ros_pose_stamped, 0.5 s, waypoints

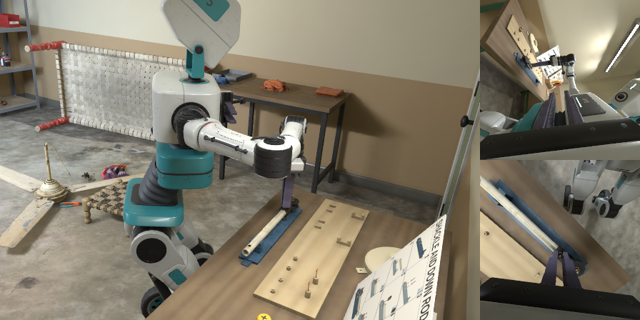R 355 -232 72, 0 0 -100, 4 100 0, 12. L 232 149 239, 5 -100 0, -1 0 100, 24. Base. Camera -31 -1369 701, 18 91 -38, 98 -17 6
right_pose: {position: {x: 0.3554, y: -0.2316, z: 0.0720}, orientation: {x: -0.020, y: -1.000, z: 0.000, w: 0.001}}
right_gripper: {position: 0.0123}
left_pose: {position: {x: 0.2320, y: 0.1489, z: 0.2395}, orientation: {x: 0.708, y: 0.016, z: 0.022, w: 0.706}}
left_gripper: {position: 0.0236}
base: {forward: 0.0000, left: 0.0000, turn_left: 0.000}

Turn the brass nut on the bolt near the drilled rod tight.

right_pose: {position: {x: 0.3555, y: -0.2316, z: 0.0700}, orientation: {x: -0.564, y: -0.826, z: 0.000, w: 0.003}}
right_gripper: {position: 0.0003}
left_pose: {position: {x: 0.2319, y: 0.1490, z: 0.2395}, orientation: {x: 0.708, y: 0.016, z: 0.022, w: 0.706}}
base: {forward: -0.0001, left: 0.0000, turn_left: 0.000}
